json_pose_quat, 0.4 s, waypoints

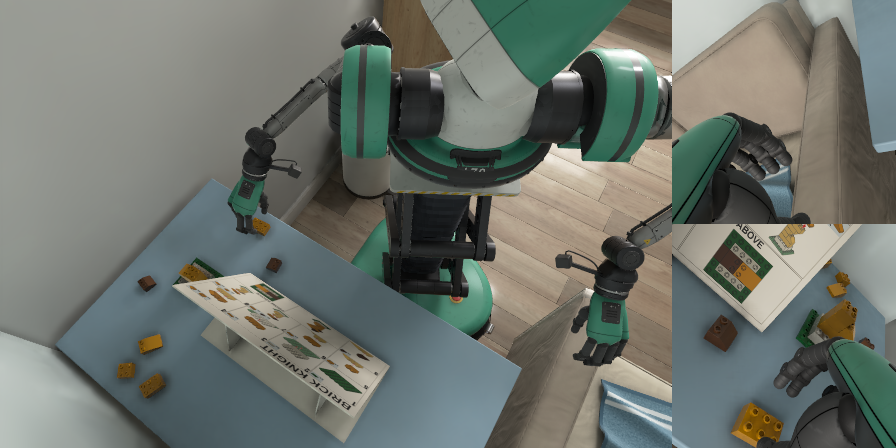R 73 -475 783, 0 -1 -100, 91 -41 0, 46, tips 15 16 124, 23 77 126, 6 77 126, -10 40 66, -21 39 59. L 352 269 814, 16 -3 -99, -98 9 -17, 46, tips 15 -17 124, 21 -77 125, 4 -78 125, -12 -78 122, -27 -80 109. Base. Camera 591 -195 1782, -46 -7 -89, -7 100 -4
{"right": {"position": [0.073, -0.475, 0.783], "rotation": [0.003, 0.841, 0.542, -0.003], "gripper": 0.046, "thumb": [0.015, 0.016, 0.124], "index": [0.023, 0.077, 0.126], "middle": [0.006, 0.077, 0.126], "ring": [-0.010, 0.040, 0.066], "little": [-0.021, 0.039, 0.059]}, "left": {"position": [0.352, 0.269, 0.814], "rotation": [0.051, -0.673, 0.735, -0.067], "gripper": 0.046, "thumb": [0.015, -0.017, 0.124], "index": [0.021, -0.077, 0.125], "middle": [0.004, -0.078, 0.125], "ring": [-0.012, -0.078, 0.122], "little": [-0.027, -0.080, 0.109]}, "base": [0.000, 0.000, 0.000]}

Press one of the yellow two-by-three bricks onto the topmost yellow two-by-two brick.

{"right": {"position": [0.070, -0.474, 0.739], "gripper": 0.024, "thumb": [0.015, 0.029, 0.124], "index": [0.023, 0.064, 0.126], "middle": [0.006, 0.065, 0.126]}, "left": {"thumb": [0.015, -0.016, 0.124], "index": [0.021, -0.078, 0.125]}}
